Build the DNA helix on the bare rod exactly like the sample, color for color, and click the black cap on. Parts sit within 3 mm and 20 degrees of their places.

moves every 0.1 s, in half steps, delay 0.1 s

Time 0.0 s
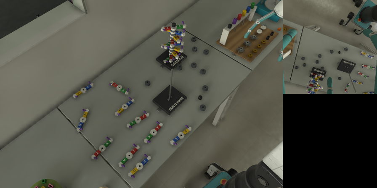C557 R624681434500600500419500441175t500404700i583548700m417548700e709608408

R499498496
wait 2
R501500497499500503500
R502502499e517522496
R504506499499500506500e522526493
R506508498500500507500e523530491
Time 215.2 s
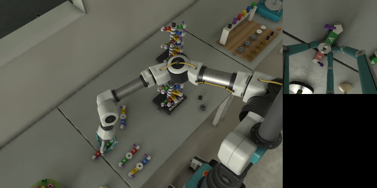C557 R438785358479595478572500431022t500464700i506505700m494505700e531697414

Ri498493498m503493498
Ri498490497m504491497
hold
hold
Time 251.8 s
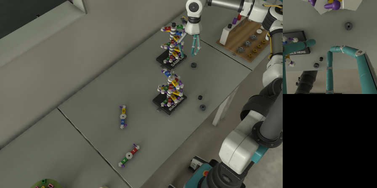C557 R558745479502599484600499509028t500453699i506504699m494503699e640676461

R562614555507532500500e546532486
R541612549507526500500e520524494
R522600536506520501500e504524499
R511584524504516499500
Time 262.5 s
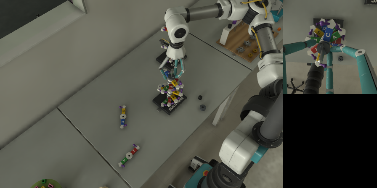C557 R528732434502600495596500529027t500454700i506504700m494503701e612664463

R507480503m499500497
R501464509m499501497
R490442524m500501500
R477430540t500499500
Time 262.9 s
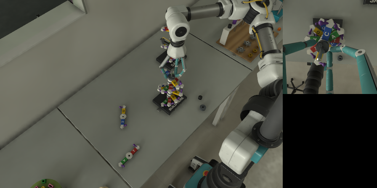C557 R529730434501600495596500529027t500454700i506504700m494503698e613664463

R456438552m501500502
R435462554
R407498542
R383528527e400506489
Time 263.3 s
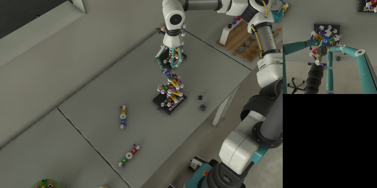C557 R523721442501600495596500529028t500454700i506504700m494503700e608661462

R371552506500502500500
R366566488501506502500
R369576468501512502500
R375582452500516500500
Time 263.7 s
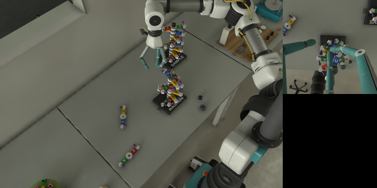C557 R504727445502600494596500528027t500454700i506504700m494503700e590662459

R385588438498522501500
R395590424498526501500
R406590412497528502500
R414590404497528502500
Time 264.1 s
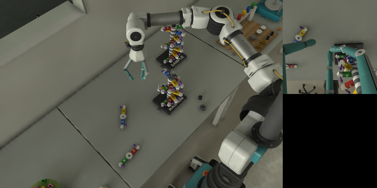C557 R484741437502600493598499518027t500454700i506504700m494503700e571669453

R424594397497526502500
R433596395497524502500e425548454
R443596399498520501500e435550455
R454594408498514501500e442552458
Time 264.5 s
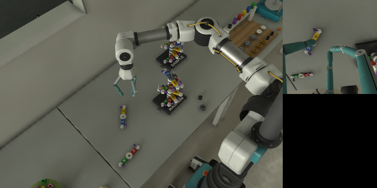C557 R471757421501600491600500503027t500454700i506504700m494503700e558677446

R466586426e456552465
R477576445e469546473
R485558464
R493542478
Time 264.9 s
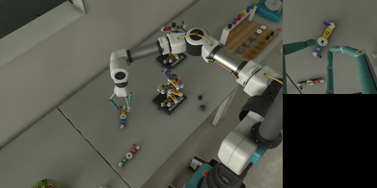C557 R465771409500599490600500497027t500454700i506504700m494503700e550685440

R498526489
R498516494
hold
hold
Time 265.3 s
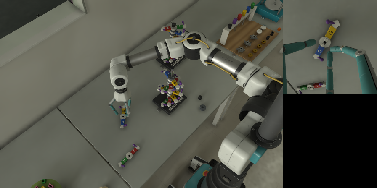C557 R464777406500599490600500497027t500454700i506504700m494503700e548688438

R501500497
hold
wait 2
R502504499
R502510499
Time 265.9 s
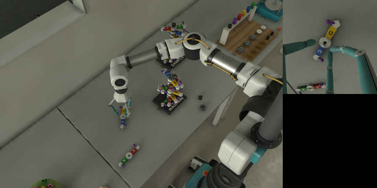C557 R464778406500599490600500497027t500454700i506504700m494503700e548688438

R502520499
R502526499500502500500
R502530499
R502528499
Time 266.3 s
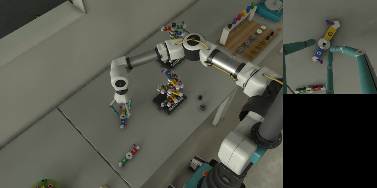C557 R464781406500599490600500497027t500454700i506504700m494503700e548690438

R501522497500500500500
R501516497
hold
hold
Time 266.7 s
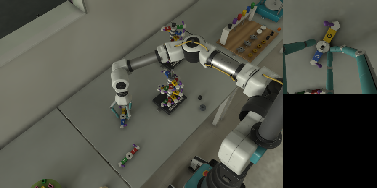C557 R464785406500599489600500496027t500454700i506504700m494503700e548692438

hold
hold
Rt500511500
hold
hold
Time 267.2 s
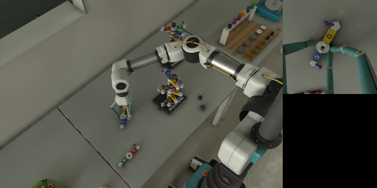C557 R464785406500599489600500496025t500457700i506504700m494503700e548693438

Rt500505500i499499500
Rt500507499i499497499m501498499
Rt500509499i498496499m501497499
Rt500510498i497495498m501496498
Ri497494498m502494498
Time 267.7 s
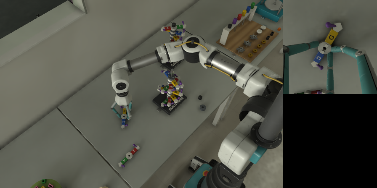C557 R464785406500599489600500496022t500464700i506505700m494505700e548693438

Rt500510497i497492497m503493498
hold
hold
hold
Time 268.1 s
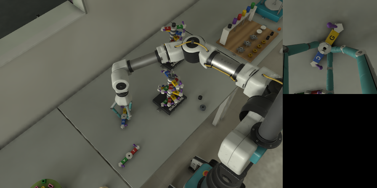C557 R464785406500599489600500496021t500464699i506504699m494504699e548693438

R503480498
R506458498
R521428505500494500500
R535404512500488500500
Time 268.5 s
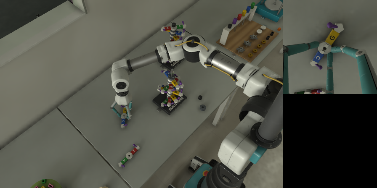C557 R464783406500599489600500496021t500464699i506504699m494504699e548691438

R556386522500476500500
R571376529500468500500
R583374536500458500500
R589374538501450497500
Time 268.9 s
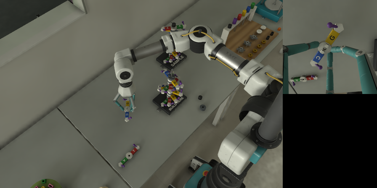C557 R472767410500599490600501507021t500464699i506504699m494504699e556682445

R590376540501444497500
R592376539501440497500e574436534
R590378540499436498500
R592378539499432498500
